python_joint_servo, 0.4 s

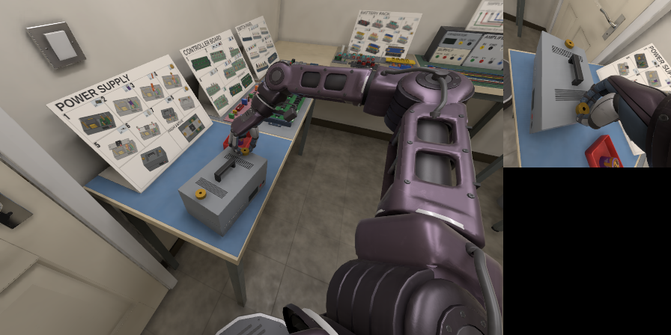R joints 118 62 -121 93 133 -61 -59, 483 -239 131, 0 -1 -100, 25 97 -1, 17, tips 12 25 105, 20 55 105, 6 54 105, -8 34 52, -18 33 47. Torso joints 599. Base. Head -31 46. Camera 120 -45 482, 60 -36 -72, -51 -86 0
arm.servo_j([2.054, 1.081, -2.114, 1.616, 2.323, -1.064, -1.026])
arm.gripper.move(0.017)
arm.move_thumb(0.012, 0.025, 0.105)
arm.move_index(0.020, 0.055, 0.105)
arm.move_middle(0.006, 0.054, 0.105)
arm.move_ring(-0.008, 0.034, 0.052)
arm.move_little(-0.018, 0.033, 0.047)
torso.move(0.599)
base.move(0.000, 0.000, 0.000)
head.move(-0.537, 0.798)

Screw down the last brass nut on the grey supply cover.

arm.servo_j([2.207, 1.197, -2.208, 1.986, 1.594, -0.826, 0.272])
arm.gripper.move(0.002)
arm.move_thumb(0.014, 0.040, 0.100)
arm.move_index(0.019, 0.049, 0.103)
arm.move_middle(0.005, 0.047, 0.102)
arm.move_ring(-0.008, 0.033, 0.049)
arm.move_little(-0.017, 0.033, 0.044)
